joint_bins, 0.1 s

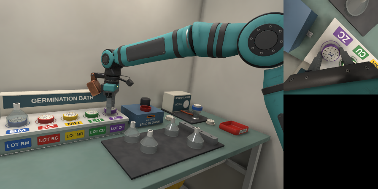R joints -15 23 81 0 76 -35, 851 217 93, 0 0 -100, -77 64 0, 55. Base. Camera 138 582 354, 78 -59 -22, -58 -81 9

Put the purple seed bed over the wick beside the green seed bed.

128 128 128 128 128 128 114 128 128 128
